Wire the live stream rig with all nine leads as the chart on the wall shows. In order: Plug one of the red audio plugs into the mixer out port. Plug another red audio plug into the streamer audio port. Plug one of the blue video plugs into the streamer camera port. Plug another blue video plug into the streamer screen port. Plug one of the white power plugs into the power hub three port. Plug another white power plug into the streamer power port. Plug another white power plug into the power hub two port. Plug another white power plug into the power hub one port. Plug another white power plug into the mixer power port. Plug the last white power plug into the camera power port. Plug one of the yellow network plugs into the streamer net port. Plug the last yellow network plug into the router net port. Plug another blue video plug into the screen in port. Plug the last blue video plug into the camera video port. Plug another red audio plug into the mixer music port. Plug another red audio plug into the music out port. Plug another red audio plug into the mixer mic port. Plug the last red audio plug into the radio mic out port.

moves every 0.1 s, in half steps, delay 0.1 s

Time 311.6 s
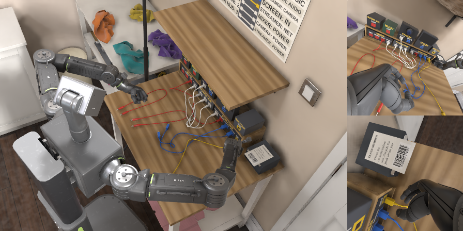C551 R579828469502545589524586456021t513523605i520557606m505556605r492535551l481534546e543761377 L472799506544547423433459438010t515477591i515445591m506463563r492466555l482467550e362761530

Rl500500501
R497496497l500500501
Rr500500502l500500501
Rr500499503l501499503
Rr500499502
Rt500497501i500504501m500497498
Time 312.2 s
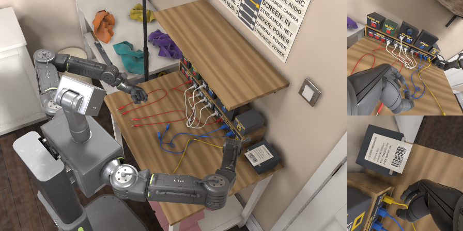C551 R579827469502545589523587456021t513523605i520557606m505556605r492534555l482533550e542761376 L472799506544547423434459437010t515477591i515445591m506463563r492466555l482467550e362761530

Rt499487502i498515502m499487488
Rt499475501i495525500m500481473
Rt500472498i495526497m500486468
Rt501479496i495518496m501495472
Rm501499484
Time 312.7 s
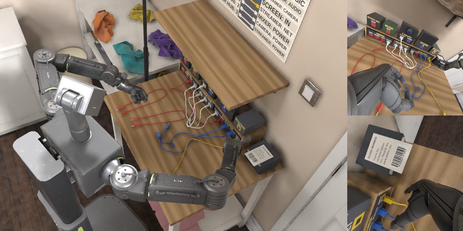C551 R579827469502545589523587456055t513494605i515586605m505537570r492534555l482533550e542761376 L472799506544547423434459437010t515477591i515445591m506463563r492466555l482467550e362761530

hold
Rm500500497
Rt500507501i500497501
R496502500497500497500t500511498i500492501m500500499
R492508501493502494500t500515493i500489497
